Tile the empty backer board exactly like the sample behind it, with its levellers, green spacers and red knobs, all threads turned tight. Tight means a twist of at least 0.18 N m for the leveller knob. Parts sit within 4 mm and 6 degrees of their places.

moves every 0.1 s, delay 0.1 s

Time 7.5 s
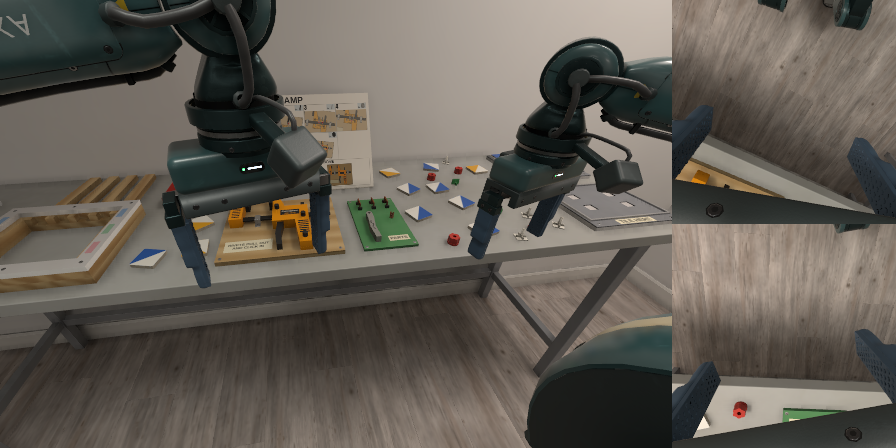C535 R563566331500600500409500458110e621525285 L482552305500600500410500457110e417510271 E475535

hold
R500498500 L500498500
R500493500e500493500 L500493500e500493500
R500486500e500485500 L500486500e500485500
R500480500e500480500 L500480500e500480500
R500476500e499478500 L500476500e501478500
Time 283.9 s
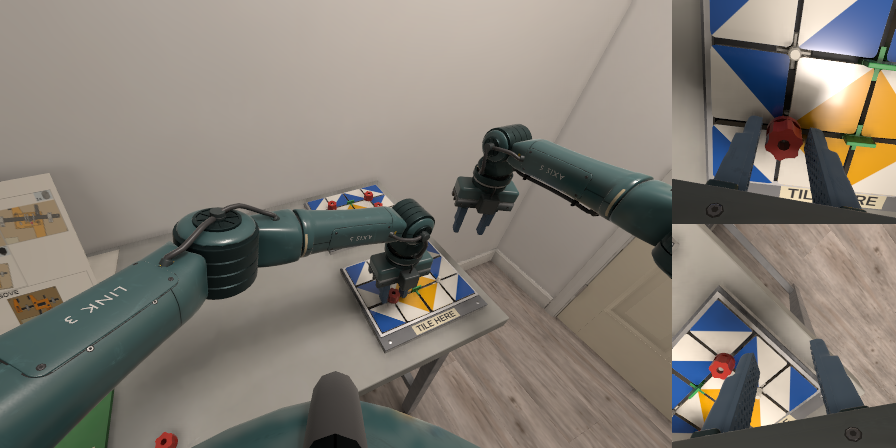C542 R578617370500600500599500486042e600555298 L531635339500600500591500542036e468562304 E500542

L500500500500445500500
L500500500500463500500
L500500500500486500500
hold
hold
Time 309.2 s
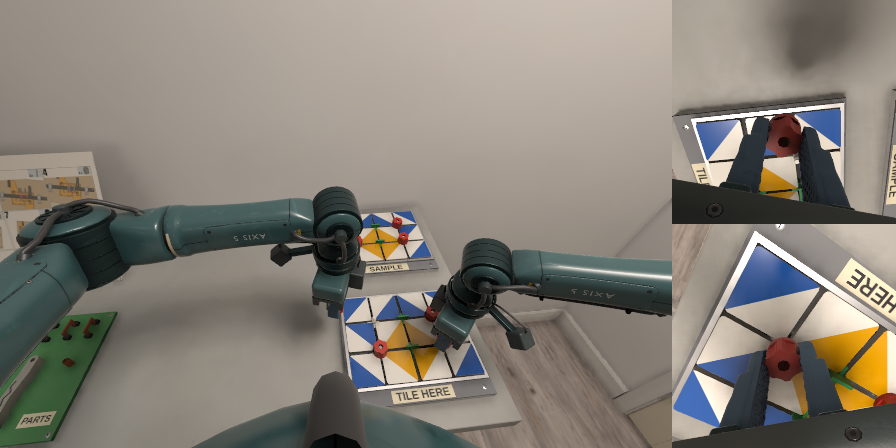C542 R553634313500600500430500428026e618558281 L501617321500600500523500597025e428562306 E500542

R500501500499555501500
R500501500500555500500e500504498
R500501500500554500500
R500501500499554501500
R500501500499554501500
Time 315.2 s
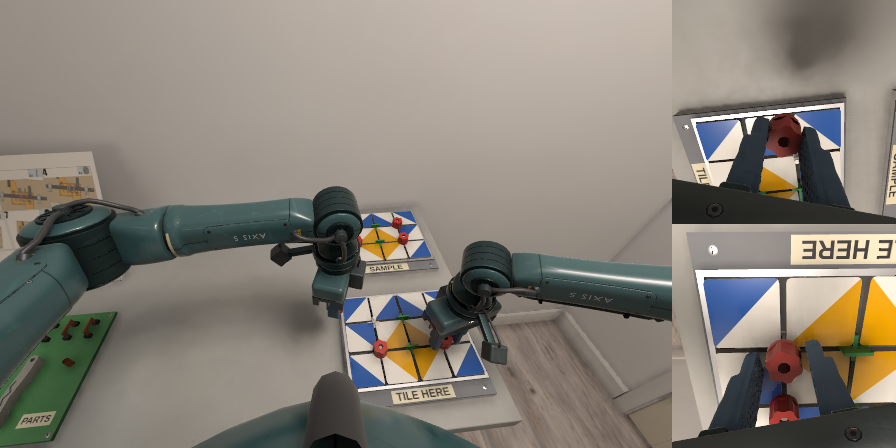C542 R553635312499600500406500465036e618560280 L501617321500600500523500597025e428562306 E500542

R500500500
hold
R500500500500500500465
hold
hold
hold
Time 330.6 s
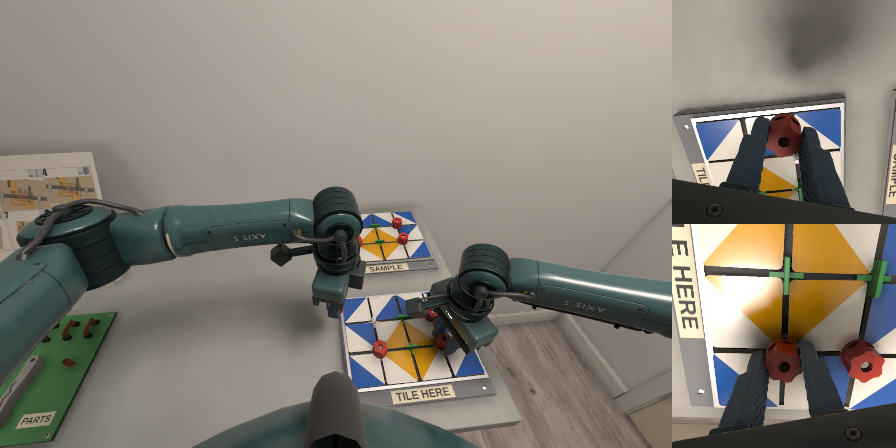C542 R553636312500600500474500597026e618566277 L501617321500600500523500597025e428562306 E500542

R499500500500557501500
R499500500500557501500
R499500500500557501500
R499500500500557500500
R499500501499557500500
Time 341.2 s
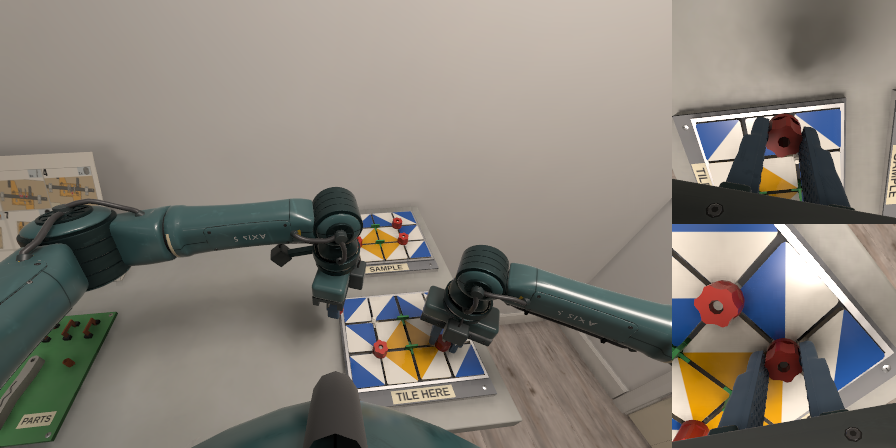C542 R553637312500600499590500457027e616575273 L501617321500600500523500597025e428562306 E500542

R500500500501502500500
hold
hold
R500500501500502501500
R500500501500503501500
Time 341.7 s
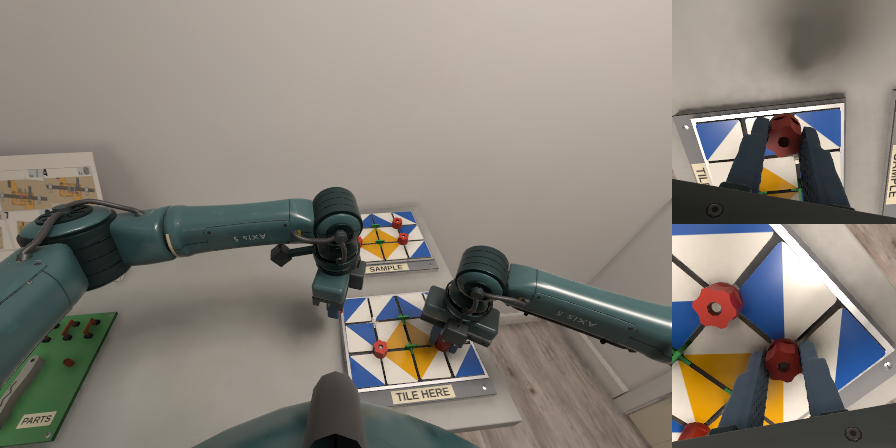C542 R553638312500600500589500455027e616575273 L501617321500600500523500597025e428562306 E500542

R500500501500504501500
R500500500500504500500
R500500500501504500500
hold
R500500501500502501500
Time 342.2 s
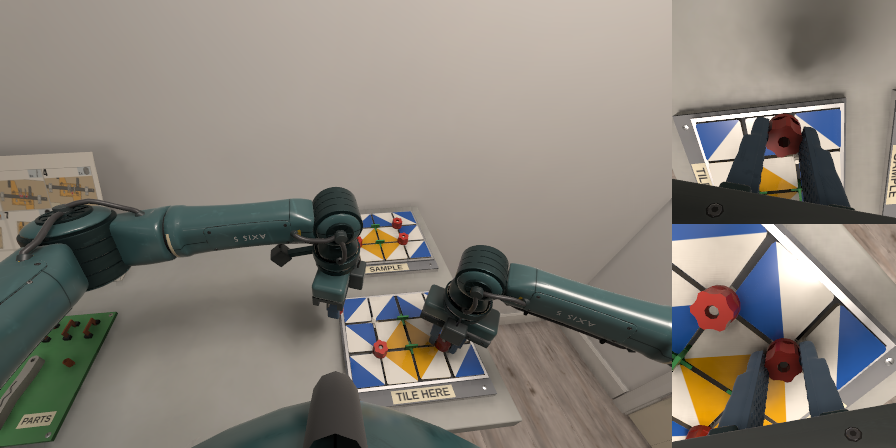C542 R553638312500600500587500450027e616576272 L501617321500600500523500597025e428562306 E500542

hold
hold
R500500500501501500515
hold
hold
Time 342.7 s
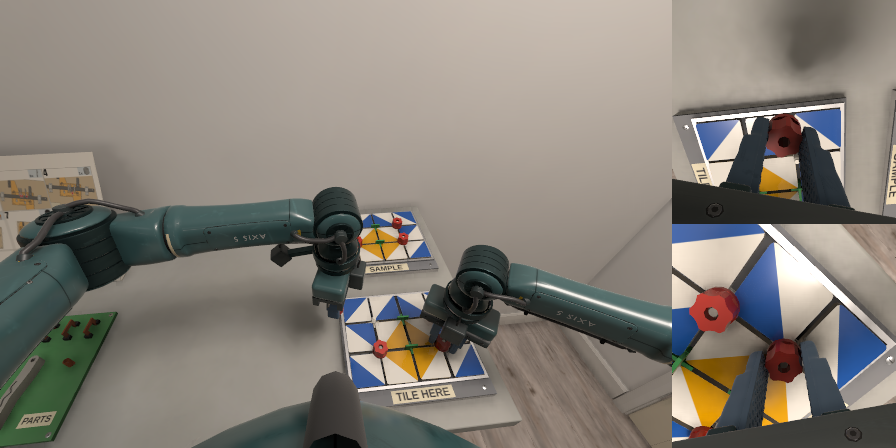C542 R553637312500600500586500449033e616576272 L501617321500600500523500597025e428562306 E500542

R500497500 L503500500
R500480500 L517502503
R503462499 L532506506500499500500
R513457495 L541511507
R524461489 L541515507
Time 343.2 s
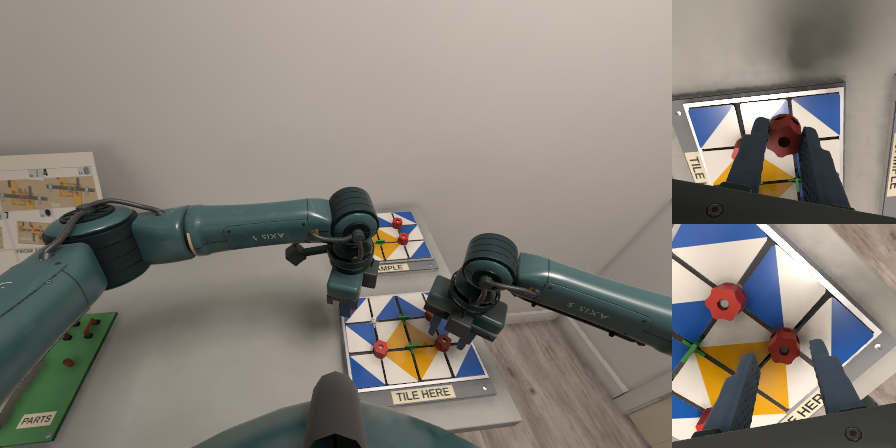C542 R554629312500600500586500448042e618573273 L508619322500600500522500598025e436563307 E500542

R538476482 L527521505
R547492479 L511524502
R540500481 L502517500
R529500487 L500509500
R515500494
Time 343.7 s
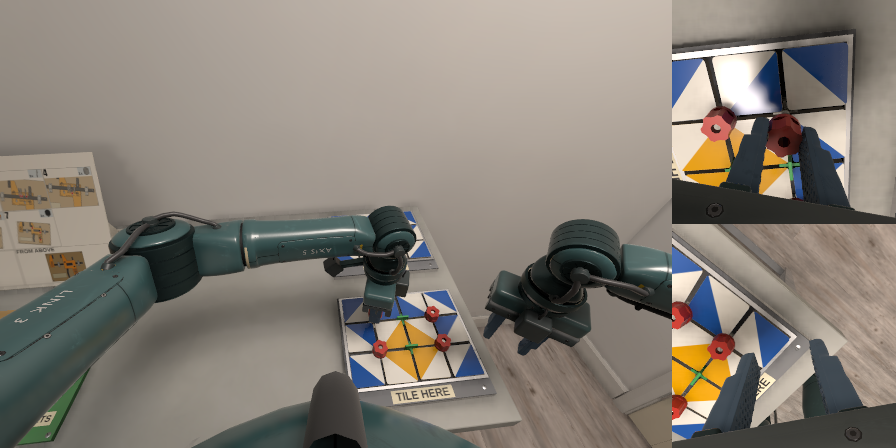C542 R573618303500600500586501448042e631558256 L520629325500600500522500598025e448567306 E500542

L500501500
R500501500
hold
L500500500
hold
L500502501499494500500
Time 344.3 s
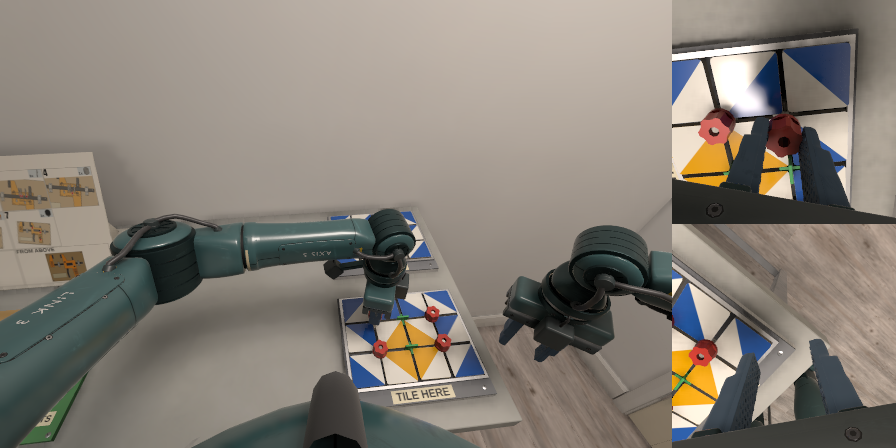C542 R577618302500600500586500448042e633555252 L520630325500600500522500598025e448568305 E500542

L500505501499485500500
L500507500500485500500
L500506500500493500500
L500505500
L500504500
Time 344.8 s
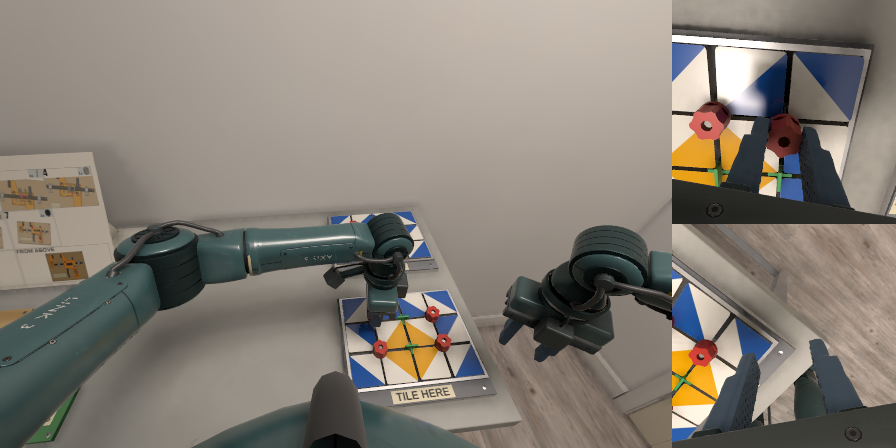C542 R577618302500600500586500448042e633555252 L520633325500600499505501600025e449570305 E500542

L500503500
hold
R500500500
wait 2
L500502500500523499500
L500502500500546499500
L500502500500553499500
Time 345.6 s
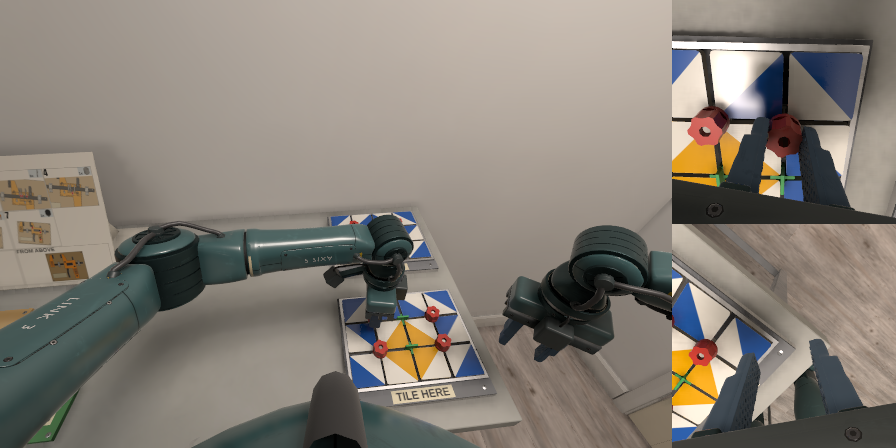C542 R577618302500600500586500448042e633555252 L520633325500600500519500598025e449570305 E500542

L500502500500554500500
L500502500500555500500
L500502500500554499500
R500500500 L500502500500554499500
L500502500500554500500
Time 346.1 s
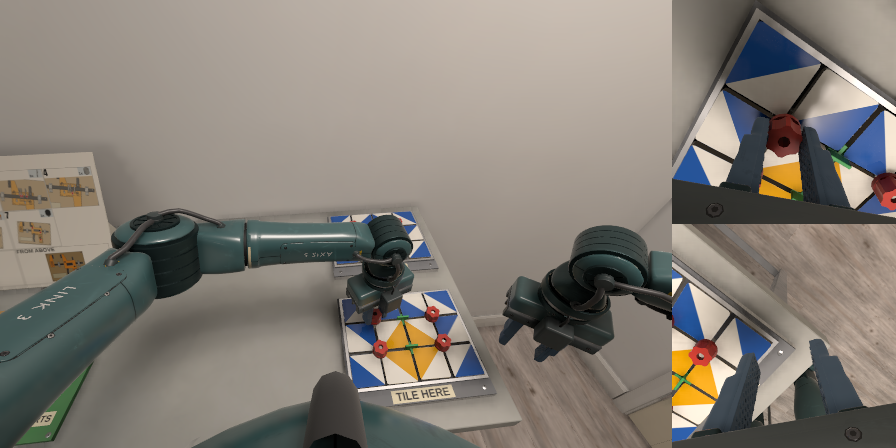C542 R577618302500600500586500448042e633555252 L520633325500600500593500536025e449565306 E500542

L500502500500555500500
L500502500500555499500
L500502500500554499500
L500502500500555499500
L500502500500554500500
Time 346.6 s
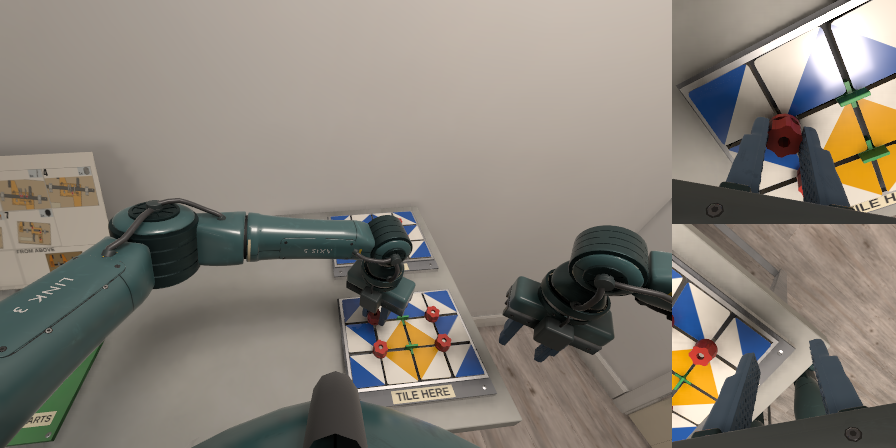C542 R577618302500600500586500448042e633555252 L520633325500600500578500438025e450562307 E500542

L500502500500554500500
L500502500500555499500
L500502500500555499500
L500502500500556500500
L500502500500554500500
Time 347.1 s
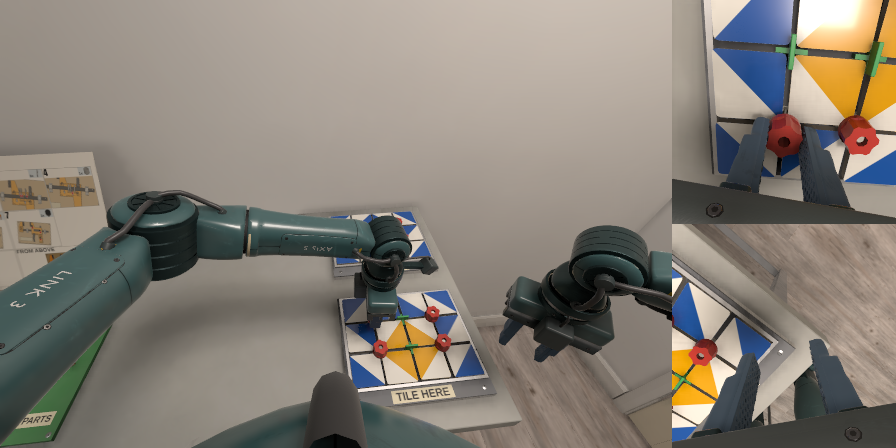C542 R577618302500600500586500448042e633555252 L520633325500600500487500401025e450559308 E500542

L500502500500555499500
L500502500500555499500
L500502500500554500500
L500502500500554500500
L500502500500554500500
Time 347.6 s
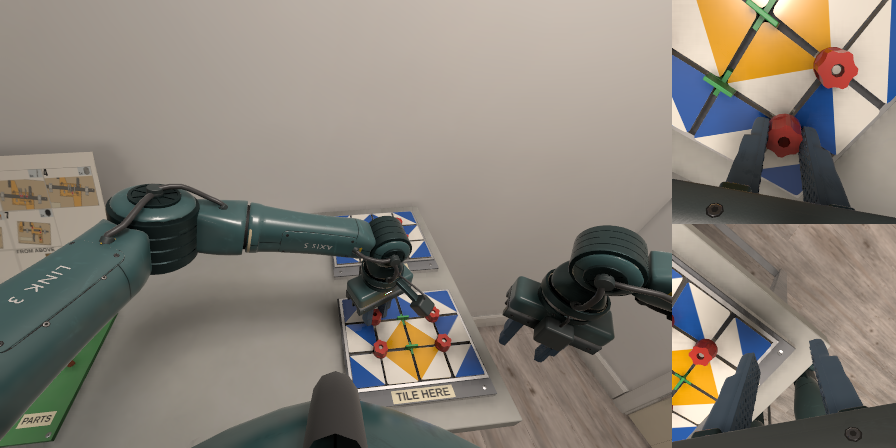C542 R577618302500600500586500448042e633555252 L520634325500600500408500460025e451557309 E500542

L500502500500555500500
L501502500500555499500
L501502500500554499500
L501502500500555500500
L501502500500551500500
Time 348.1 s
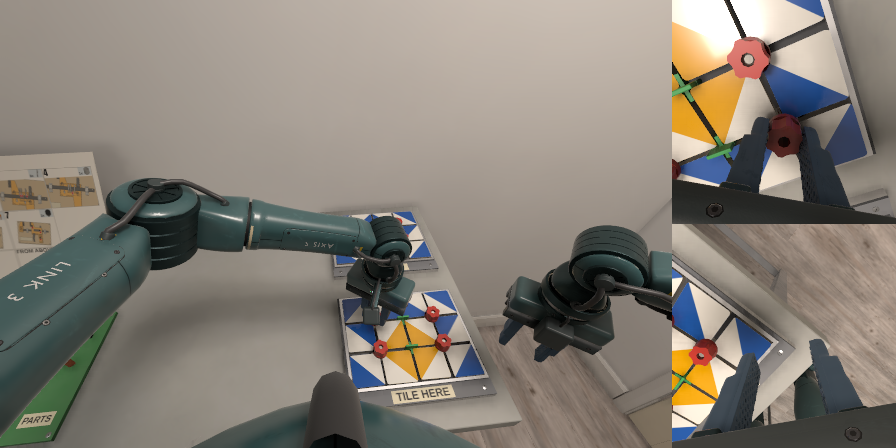C542 R577618302500600500586500448042e633555252 L520634325500600500419500558025e451555309 E500542

L500502500500532499500
L500502500500512499500
hold
hold
L500500500
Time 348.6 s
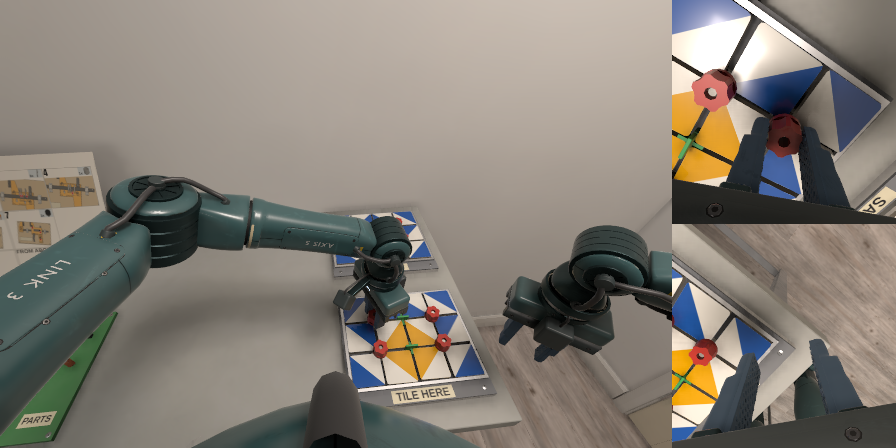C542 R577618302500600500586500448042e633555252 L520634325500600500455500590025e451555309 E500542

hold
hold
hold
L500500500500500500510
hold
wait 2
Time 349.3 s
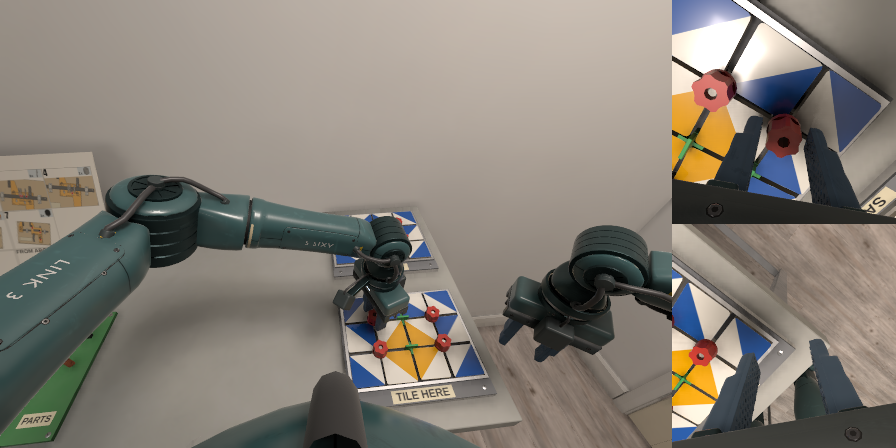C542 R577618302500600500586500448042e633555252 L520634325500600500455500590035e451554309 E500542

L500500500500498500500
L500501500500480500500
L500502500500458500500
L500501500500447500500
L500500500500444500500
L500500500500443500500
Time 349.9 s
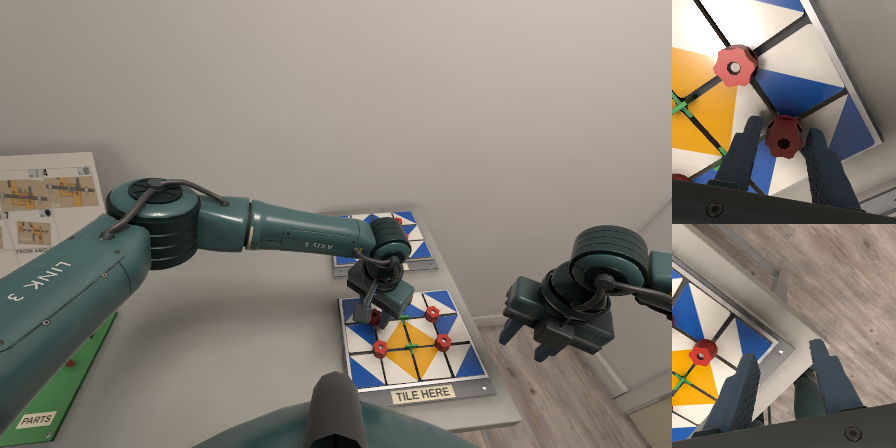C542 R577618302500600500586500448042e633555252 L520634325500600500416500555035e451555309 E500542

L500500500499443501500
L500500500499443501500
L501500500500443500500
L500500500500443500500
L499500500500443500500
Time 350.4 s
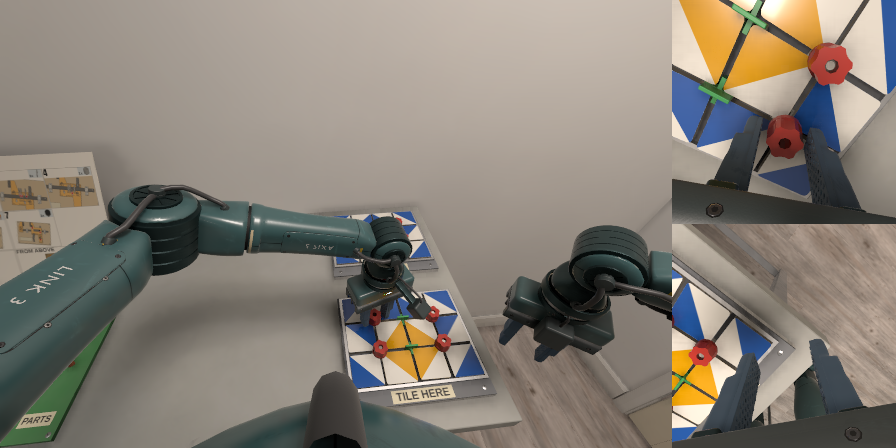C542 R577618302500600500586500448042e633555252 L520634325500600499413500450035e451557308 E500542

L500501500500443501500
L500501500500443501500
L500500500500443500500
L500500500500443500500
L500500500500444500500
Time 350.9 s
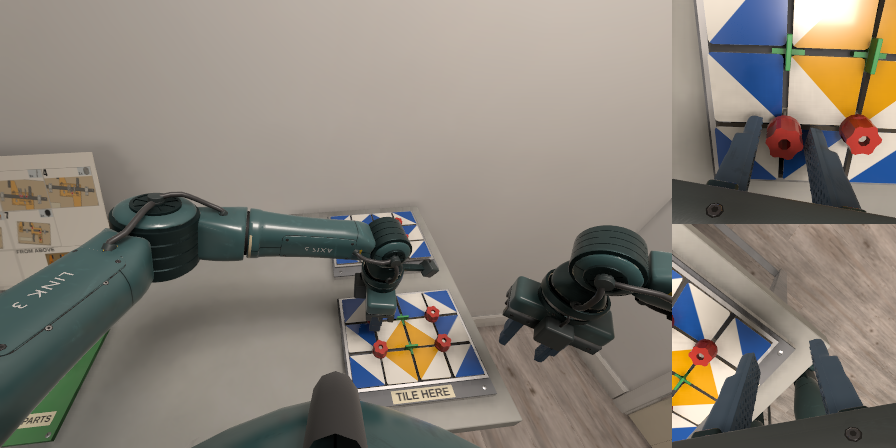C542 R577618302500600500586500448042e633555252 L520634325500600500504500400035e450560308 E500542

L500500500500444501500
L500500500500443501500
L500500500500442500500
L500500500500443500500
L500500500500444500500
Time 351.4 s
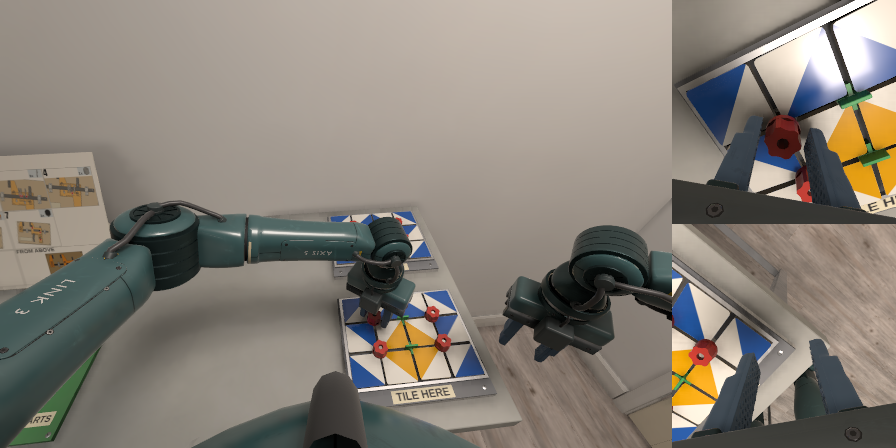C542 R577618302500600500586500448042e633555252 L520634325500600500591500458035e449563307 E500542

L500500500500443501500
L500500500499443501500
L501500500500443500500
L500500500500445500500e499504499
L500500500500463500500
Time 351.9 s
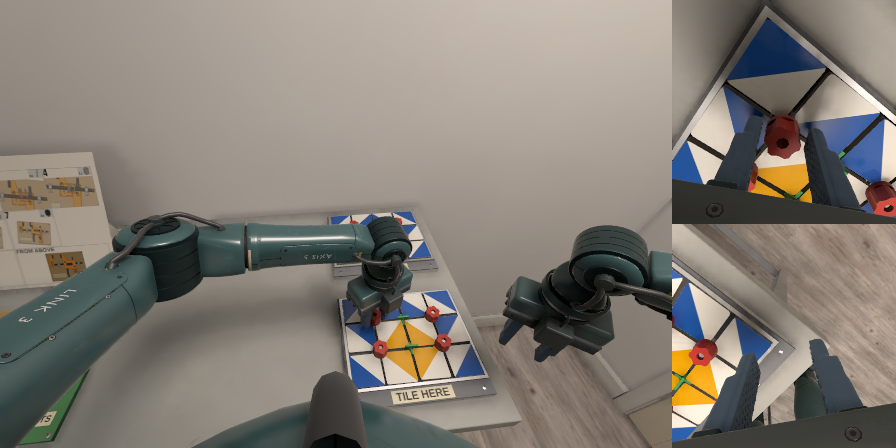C542 R577618302500600500586500448042e633555252 L520634325500600500573500568035e449567306 E500542

L500500500500485500500
hold
hold
L500500500500500500465
hold
hold
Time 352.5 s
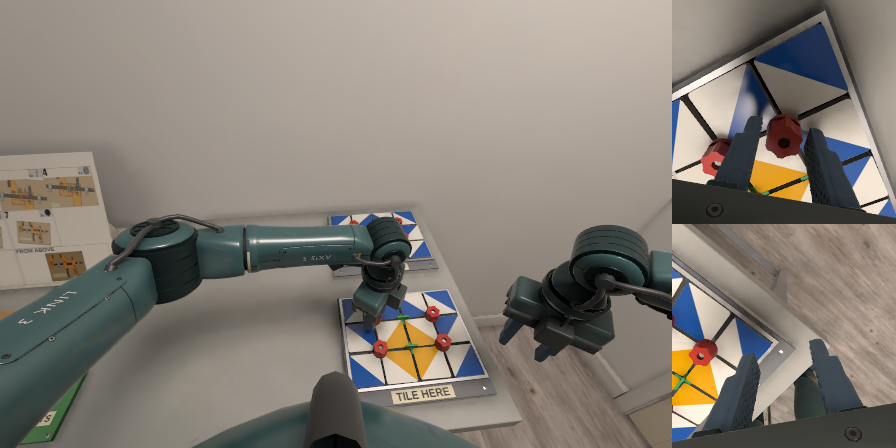C542 R577617302500600500586500448042e633555252 L520634325501600500555500584035e449568306 E500542

hold
L500500500500502500500
L500500500500520500500
L500500501500543500500
L500500501500554500500
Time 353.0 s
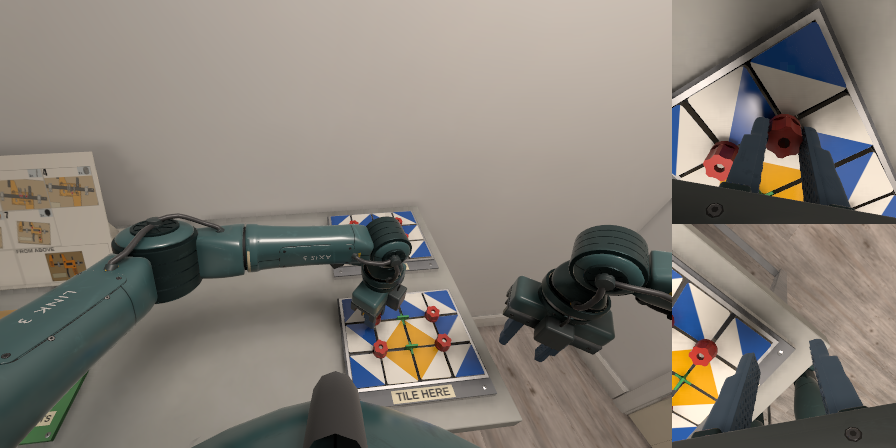C542 R577617302500600500586500448042e633555252 L520634325500600499565500576025e449567306 E500542

L500500501501556500500
L500500500501557499500
L500500501501558499500
L500501501500557499500
L500500501500556500500
